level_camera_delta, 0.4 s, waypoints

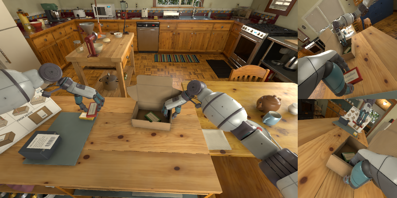R 140 619 531, 0 100 -1, -99 0 11, 3, tips 21 47 152, 29 71 154, 6 70 151. L -313 498 490, 2 100 1, -98 2 -21, 45, tips 21 -23 153, 30 -87 154, 6 -90 154. Base. Head 9 41. Camera 648, 0 66 75, 100 0 0

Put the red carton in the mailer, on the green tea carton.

R500501500500500500497t499521492i500484494m501488494 L650503519501465498485t501483497i500513497m500503499 B500500500
